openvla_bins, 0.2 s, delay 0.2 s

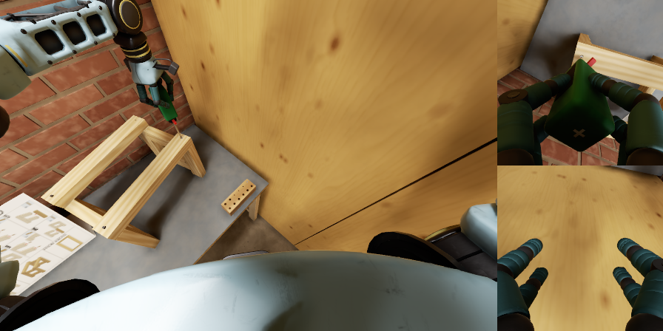R 9 -263 203, 23 13 96, -85 -46 26, 78, tips 19 -47 131, 19 47 131, -19 47 131, -19 -47 131. L -268 -203 540, -2 49 87, -17 86 -48, 16, tips 20 15 128, 19 -17 129, -19 -16 129, -19 17 129. Base. Camera 1597, 0 -52 -86

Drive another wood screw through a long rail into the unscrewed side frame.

128 128 128 128 128 128 177 128 128 128 128 128 128 128 128 128 128 128 128 128 128 129 128 128 128 3 128 128 128 128 128 128 128 128 128 128 128 128 128 128 128
